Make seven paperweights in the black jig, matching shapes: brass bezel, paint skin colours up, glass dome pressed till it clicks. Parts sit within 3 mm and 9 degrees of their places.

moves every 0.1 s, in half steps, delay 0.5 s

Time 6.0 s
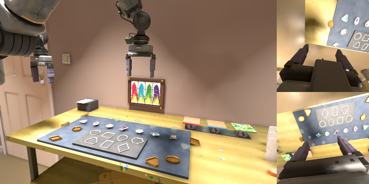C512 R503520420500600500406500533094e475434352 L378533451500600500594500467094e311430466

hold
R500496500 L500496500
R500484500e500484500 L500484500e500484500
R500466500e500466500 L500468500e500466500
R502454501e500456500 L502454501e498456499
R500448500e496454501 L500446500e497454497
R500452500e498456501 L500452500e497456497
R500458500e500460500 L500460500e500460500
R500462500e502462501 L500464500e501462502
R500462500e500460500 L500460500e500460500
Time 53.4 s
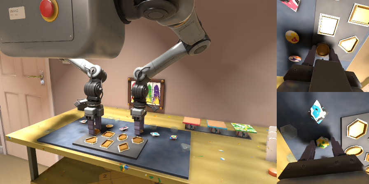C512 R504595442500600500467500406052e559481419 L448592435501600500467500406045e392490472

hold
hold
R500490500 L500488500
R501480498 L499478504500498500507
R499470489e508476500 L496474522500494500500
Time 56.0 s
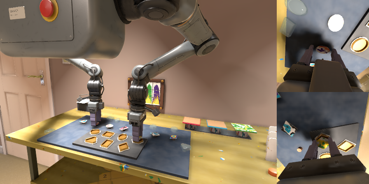C512 R502591416500600500467500406037e565482414 L441594464500600500487500401061e379484473

L500500500
hold
hold
hold
hold
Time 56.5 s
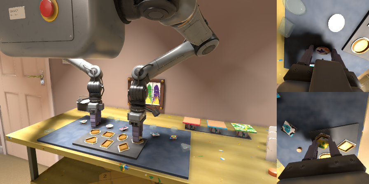C512 R502591416500600500467500406037e565482414 L441595463500600500487500401061e380485473

hold
R500490500 L500490500
R504482501 L501480498
R517476505500496500500 L508468492500502500500
R533472509500490500500 L522462481498504499500
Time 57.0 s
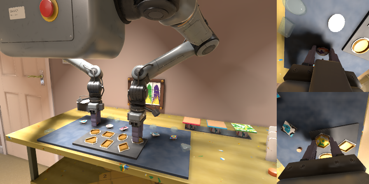C512 R502591416500600500467500406044e565482414 L441595464500600500487500401045e380485473

R558476515500486500500 L544462460498508499500e541484511
R579484521500486500500 L561466441500508500500
R590490521500486500500e561484431 L571476432500508500500
R590496521500484500500e555490430 L572486430500508500500
R590502521500484500500 L572492430500508500500
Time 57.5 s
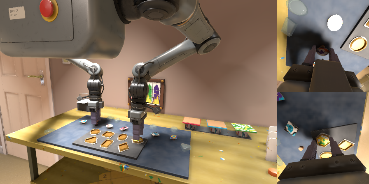C512 R504587417500600500469500405044e569478412 L442589462500600500486500401045e380482473

R589506523500486500500 L574498430500510500500
R583514522500486500500e528504449 L574504430500510500500e603504483
R574522517500484500500e522514456 L571508432500508500500e609492477
R551526511501486498500 L567516435500508500500e597504469
R525522507501490498500 L561522439500508500500
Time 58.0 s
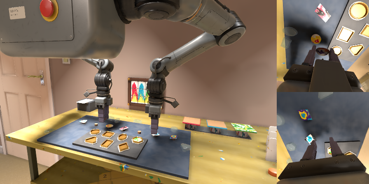C512 R526584422500600500483500401044e583472396 L460582445500600500478500402045e402484474

R508514502500494500500 L540524459500508500500
L522522479
L508514494500502500500
hold
hold
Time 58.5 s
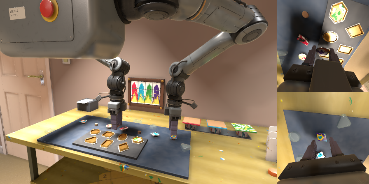C512 R545589427500600500496500400044e588474388 L479585427500600500470500405045e429486467

hold
L500500500
R500504500 L500504500
R500514500 L500512500
R498518499 L500514500
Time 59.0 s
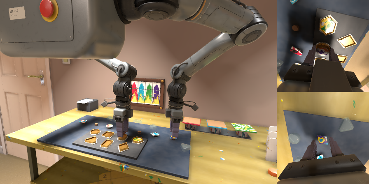C512 R546590427500600500498500400044e588474387 L484589422500600500467500406045e432489464

R498516499 L500510500
R500514500 L500506500
R500510500
R500506500
hold
hold
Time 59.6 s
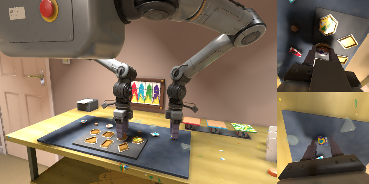C512 R545593427500600500498500400044e587476388 L484591422500600500467500406045e432490464

R500500500500500500486 L500500500500500500508
hold
hold
hold
hold
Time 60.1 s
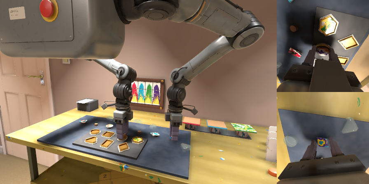C512 R545595427500600500498500400044e587477389 L484591422500600500467500406045e432490464

hold
hold
hold
R500490500 L500490500
R498480499 L498480501
R487468495500494500500 L490474516
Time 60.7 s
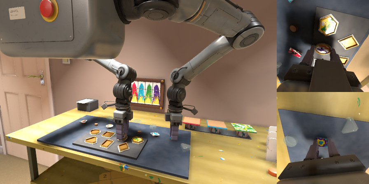C512 R545595427500600500498500400031e587477389 L484591422500600500467500406053e432490464

R471460486500484500500 L478474536
R442460477500478500500 L462478558
R418464464500476500500 L449486578e426468537
R401476458500474500500 L442494588e419470533
R402486456500474500500 L443502586e421478525
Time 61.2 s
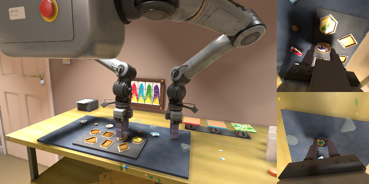C512 R544590426500600500500500400031e587475388 L483588424500600500467500406053e431488465

R402494456500476500500 L446512581e427486518
R400498456500476500500 L452520572e439492511
R400502456500474500500 L468524552
R402508454498474499500e413534579 L482524528
R408518456498474501500e408540567 L494516509
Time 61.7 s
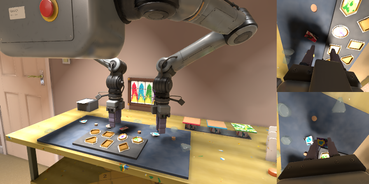C512 R522582417500600500523500403031e582474397 L470584444500600500467500406053e412481474

R414524463500476500500 L499504504
R442526475500478500500
R469524486500482500500
R491516494500490500500
hold
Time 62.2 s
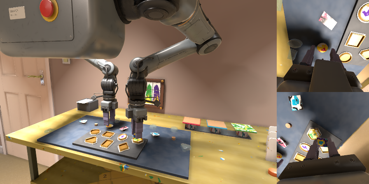C512 R495584405500600500546500411031e561483417 L462590456500600500467500406053e403481475

R500500500
hold
L498502499
R500506500 L500508500
R500512500 L502516499
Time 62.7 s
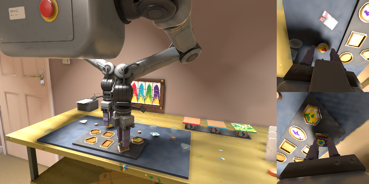C512 R487589401500600500557500418031e551490421 L462590456500600500467500406053e403481475

R500512500 L502518499
R500508500 L501516498
R500504500 L500512500
L500508500
hold
hold
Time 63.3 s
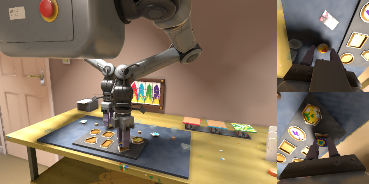C512 R487590401500600500557500418031e551491421 L462592456500600500467500406053e403483474

R500500500500500500506 L500500500500500500485
hold
hold
hold
hold
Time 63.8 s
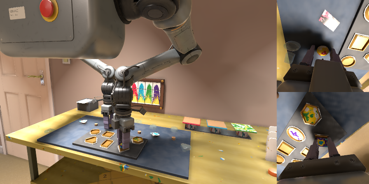C512 R487591401500600500557500418031e551492421 L462595456500600500467500406053e403484474

hold
hold
hold
R500492500 L500490500
R503482503500500500514 L499480498
R513474514500504500500 L492470492
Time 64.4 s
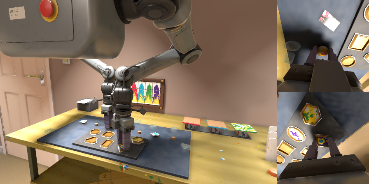C512 R487591401500600500557500418037e551492421 L462595456500600500467500406038e403484474

R528470526500508500500 L485464480
R549474544500512500500 L470468455
R565482558500512500500 L455478433e474492504
R574490565500512500500 L450494423e479504501
R575496569500514500500 L454506430e486514498
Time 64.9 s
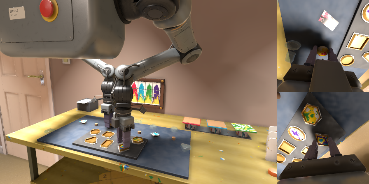C512 R487589401500600500557500418037e553489421 L462592456500600500467500406038e402482475

R574502567500514500500 L465514450
R572508566500514500500e535476470 L480518472
R570516564500514500500 L493512488
R564522558500512500500 L499504498
R544526538500512500500
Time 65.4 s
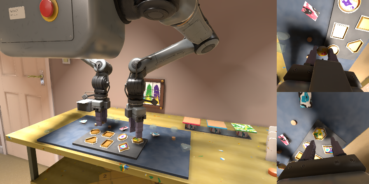C512 R503583416500600500547500412051e570478411 L451586440500600501467501406038e397482475

R522524520500510500500
R506516508
hold
R500500500
hold
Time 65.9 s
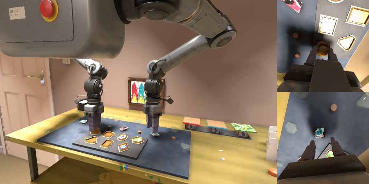C512 R522587432500600500535500406051e576476405 L448589435500600501467500406038e396484474

hold
R500508500 L500506500
R499516498 L500514500
R499518498 L498512499
R498516499 L500508500
R500512500
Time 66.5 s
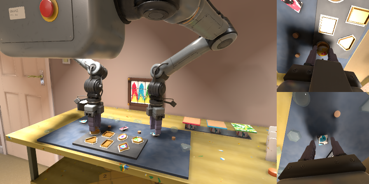C512 R523590434500600500532500405051e576477405 L448589435500600500467500406038e396484474

R500508500
hold
hold
R500500500500500500484 L500500500500500500508
hold
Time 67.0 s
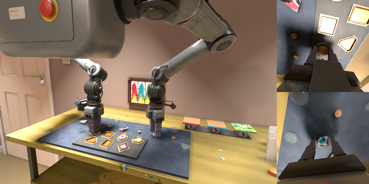C512 R523594434500600500532500405051e575480405 L448591435500600500467500406038e396486474

hold
hold
hold
hold
hold
hold
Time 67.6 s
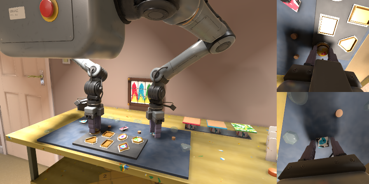C512 R523595434500600500532500405042e575480405 L448591435500600500467500406038e396486474

R500490500 L500490500
R498480499500502500500 L498480501500500500508
R488468499500508500500 L490474514500504500500
R471462499500516500500 L480474528498506499500
R443462496500522500500e478490527 L465478549500508500500
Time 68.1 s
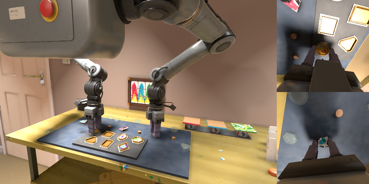C512 R523595434500600500532500405036e575480405 L448591435500600500467500406046e396486474

R417466493500526500500e460498543 L450484566500510500500
R405476492500526500500e446510550 L444490574500510500500
R403486491500526500500e435520551 L443496576500510500500
R404494490500528500500e429524550 L446502573500510500500
R401498491500528500500e423524548 L446506573500510500500
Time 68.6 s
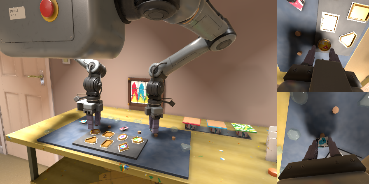C512 R520588434500600500526500403036e575478406 L445586438500600500465500406054e392481475

R401504491500528500500 L447514571500510500500
R403508491500528500500 L452522564500510500500
R407516491500526500500e416528530 L469524541500508500500e471516486
R417522493500526500500e414512529 L484522521502506501500
R444524494500524500500e437506519 L494516509502504501500
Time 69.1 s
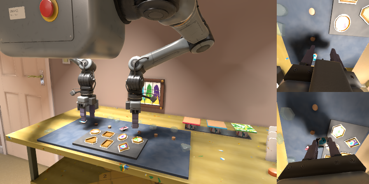C512 R493582431500600500498500400036e555482421 L430584459500600500455500411054e368472472

R471522499500520500500e467512506
R490514499
hold
hold
hold
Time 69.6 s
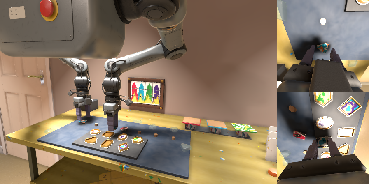C512 R468586429500600500473500404036e533488429 L420590472500600500448500414054e362475469

hold
R500506500 L500508500
R500514500 L502516501
R500514500 L502518501
R500508500 L500516500
L500512500
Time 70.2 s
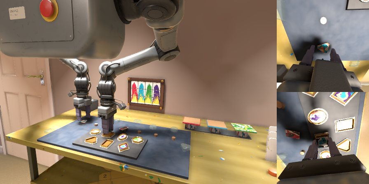C512 R465589428500600500467500406036e532489429 L420590472500600500448500415054e362475469

L500508500
L500504500
R500500500
R500500500500502500507 L500500500500500500484
hold
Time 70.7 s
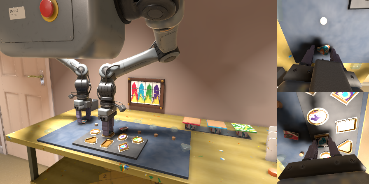C512 R465591429500600500467500406036e532491429 L421594472500600500448500415054e363477470

hold
hold
hold
hold
hold
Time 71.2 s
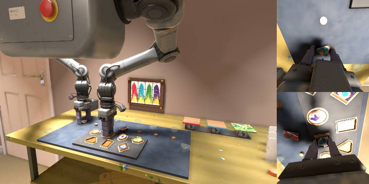C512 R465591429500600500466500406036e532491429 L421595472500600500448500415054e363478470

hold
R500492500 L500490500
R500480500500500500517 L501480498
R505468503500506500500 L507468489500496500500
R512460509500514500500 L516460471500494500500
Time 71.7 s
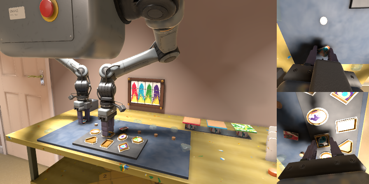C512 R465591429500600500466500406043e532491429 L421595472500600500448500415038e363478470

R528458526500520500500e532462502 L529460443500494500500
R546460539500524500500e538442504 L541466420500492500500
R558472548500524500500e544450497 L548476409500492500500
R561486551500524500500e549470488 L550486403498492499500
R561500551500524500500 L548492401498492499500
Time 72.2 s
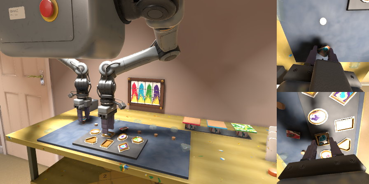C512 R466587429500600500465500406043e533489429 L421590471500600500449500414038e362476469

R556510548500524500500 L550498403500492500500e591528515
R539518533500522500500 L550504403499490502500e605534511
R522518518500518500500 L548508403499490502500e610544499
R509512506 L544516408500492500500e604546490
R502504501500502500500 L542524418498492499500
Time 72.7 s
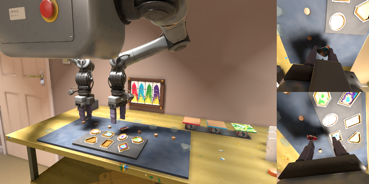C512 R480578441500600500443500418060e546477428 L433582447500600500456500410038e376478473

L529528443498492499500
L516526469500494500500
L505514489
hold
hold
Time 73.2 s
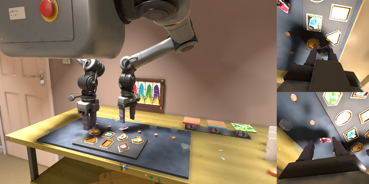C512 R488582447500600500431500427060e549479426 L445584423500600501463500407038e400487474

hold
hold
R493494502 L500508500
R486494507 L500514500
R479516509 L498512499
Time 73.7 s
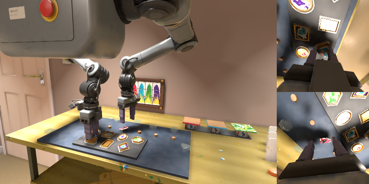C512 R488582447500600500431500427060e549479426 L450589414500600500467500406038e409494470

R477542509 L500508500500500500508
R483544504
R494532500
R502516501
hold
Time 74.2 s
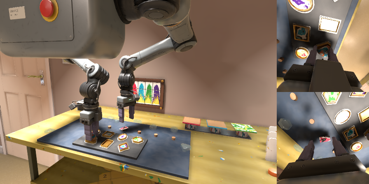C512 R486582448500600500431500427060e546480427 L450591415500600500467500406038e408495470

hold
hold
hold
R500508500 L500490500
R499516502 L496480501500500500504
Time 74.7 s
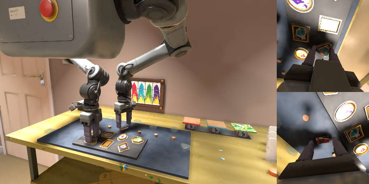C512 R483590449500600500432500427060e543485427 L450591415500600500467500406046e408496470

R500518500 L483474508
R500516500 L465470516
R498512499 L439472528
R498508499500500500485 L416478536e395462516
L407486542e374460507
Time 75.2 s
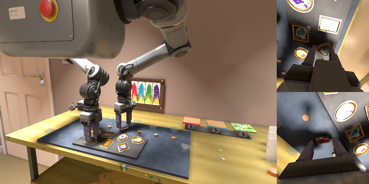C512 R483591449500600500431500427060e542486427 L450590415500600500467500406046e408494470

L407492542e362464491
L409496540e347476469
L407498540e336482445
L405504541
L406506544e357476413
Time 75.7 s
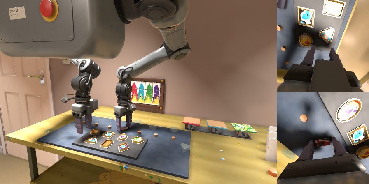C512 R483595449500600500431500427060e542488427 L434583422500600500467500406050e385485474

L408510544e374480403
L407518542e396474407
L413526540
L423532534
L449534522
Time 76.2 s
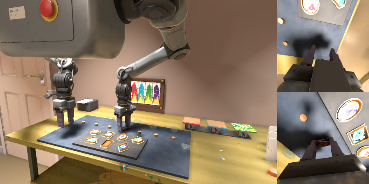C512 R483595449500600500431500427045e542488427 L409582433500600500467500406050e343479458

L475528510
L493516504
hold
hold
R500492500
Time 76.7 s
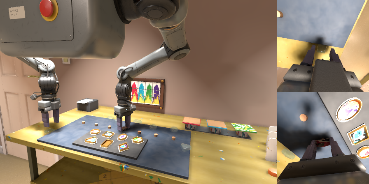C512 R483595449500600500431500427045e542488427 L385589444500600500467500406050e325474439

R500480500
R496470491500494500500
R492464475500488500500e505476505
R484464450500484500500e505476505
R475470428500480500500e499486504
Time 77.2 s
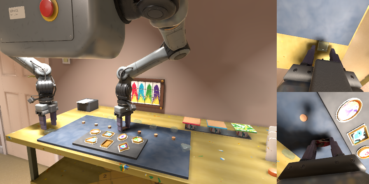C512 R483594449500600500431500427045e542487427 L384592444500600500467500406050e325475439

R470480416500480500500e493500502
R469490413500480500500e484506504
R471498412498480499500e476512506
R471504414498480499500e469518507
R470512418500480500500e466526506
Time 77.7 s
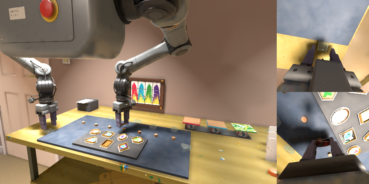C512 R480586441500600500439500421045e543482428 L384592445500600500467500406050e325475439

R474516425500480500500e464528503 L500500500
R482520448500482500500e473524501
R491520471500486500500
R497514489498492499500
hold
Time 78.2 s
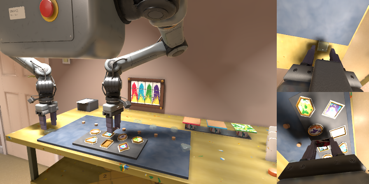C512 R473584420500600500454500411045e539485429 L384592444500600500467500406050e325475439

R500500500
hold
R500500500 L500504500
R500506500 L502516499
R500512500 L505528497
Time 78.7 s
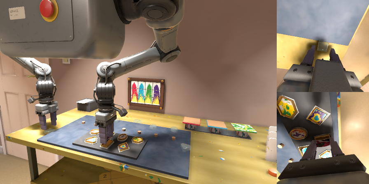C512 R468589407500600500467500406045e532490429 L384592444500600500467500406050e325475439

R500512500 L502528499
R499508502 L502520501
R499504502 L500510500
hold
hold
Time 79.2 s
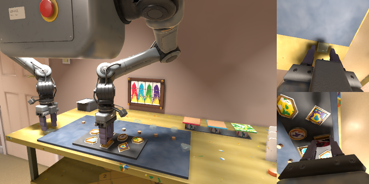C512 R468590407500600500467500406045e532491429 L384595444500600500467500406050e327476440

R500500500500500500507 L500500500500500500460
L500500500500502500460
L500500500500502500460
L500500500500500500460
L500500500500500500490
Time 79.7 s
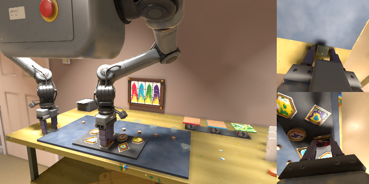C512 R468591407500600500467500406045e532492428 L384598444500600500467500406050e328478442

L499500502500500500490
L499500502500500500490
L500500500
hold
hold
hold
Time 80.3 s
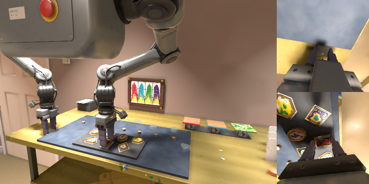C512 R468591407500600500467500406052e532492428 L384598444500600500466500406036e328478442

hold
R500490500 L500486500
R502480501500498500500 L502472499
R513474514502492501500 L515458498
R530472528500486500500 L534450494
R552474547500482500500 L562452491
R568478563500478500500e571448487 L583460484
R577484570500476500500e571448481 L596470481
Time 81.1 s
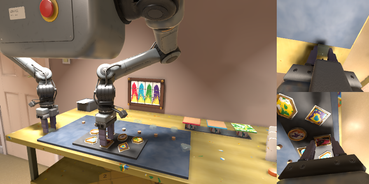C512 R468589407500600500468500405052e532491429 L385595444500600500466500406036e327476440

R576490573500476500500e566454478 L598480482
R577496571500478500500 L598486480
R577498571500478500500 L598488480e620524570
R577500571500476500500 L600492480e625520561
R577502571500476500500 L598496482e624520547
